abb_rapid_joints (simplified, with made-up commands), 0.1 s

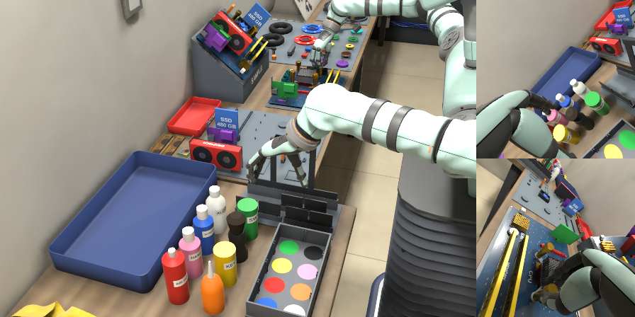R joints 50 91 -42 78 150 -77 -46, 524 -461 65, 0 0 -100, 53 85 0, 9, tips 14 26 104, 20 47 105, 5 49 105. L joints 69 128 -46 123 -90 66 -173, 424 407 234, -6 0 -100, -100 -1 6, 81, tips 13 10 103, 18 -89 104, 3 -90 105. Torso joints 159. Base. Camera 215 1151 841, 30 -76 -58, -94 -34 -4
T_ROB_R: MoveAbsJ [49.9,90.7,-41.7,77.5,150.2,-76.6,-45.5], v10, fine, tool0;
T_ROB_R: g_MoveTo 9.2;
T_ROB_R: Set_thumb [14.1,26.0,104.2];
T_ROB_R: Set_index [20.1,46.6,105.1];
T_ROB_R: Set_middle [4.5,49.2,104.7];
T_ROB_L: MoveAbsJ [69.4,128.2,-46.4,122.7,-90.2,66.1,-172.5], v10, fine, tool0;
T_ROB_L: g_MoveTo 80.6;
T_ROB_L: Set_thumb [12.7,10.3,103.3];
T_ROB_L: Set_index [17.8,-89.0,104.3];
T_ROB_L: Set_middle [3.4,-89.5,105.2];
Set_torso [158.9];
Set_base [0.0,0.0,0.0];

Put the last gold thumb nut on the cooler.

T_ROB_R: MoveAbsJ [45.6,99.2,-44.5,91.2,134.0,-50.3,-22.3], v600, fine, tool0;
T_ROB_R: g_MoveTo 0.0;
T_ROB_R: Set_thumb [13.3,41.8,99.1];
T_ROB_R: Set_index [19.1,42.8,103.9];
T_ROB_R: Set_middle [4.3,38.9,99.4];
T_ROB_L: MoveAbsJ [69.3,128.0,-46.2,122.6,-90.4,66.3,-172.4], v10, fine, tool0;
Set_base [0.1,0.0,0.0];
